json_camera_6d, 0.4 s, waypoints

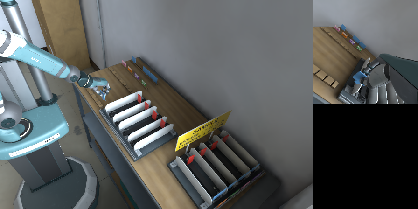R -289 -58 1137, 0 65 76, 83 -43 36, 0, tips 14 39 123, 23 52 125, 6 53 125. Base. Camera 948, 7 -70 -72
{"arm": {"position": [-0.289, -0.058, 1.137], "rotation": [-0.561, -0.629, 0.538, 0.828, -0.427, 0.363], "gripper": 0.000, "thumb": [0.014, 0.039, 0.123], "index": [0.023, 0.052, 0.125], "middle": [0.006, 0.053, 0.125]}, "base": [0.000, 0.000, 0.000]}

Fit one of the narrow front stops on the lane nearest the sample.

{"arm": {"position": [-0.290, -0.059, 1.137], "rotation": [-0.560, -0.627, 0.541, 0.828, -0.427, 0.363], "gripper": 0.000, "thumb": [0.017, 0.052, 0.119], "index": [0.021, 0.044, 0.122], "middle": [0.006, 0.048, 0.122]}, "base": [0.039, 0.000, -0.007]}
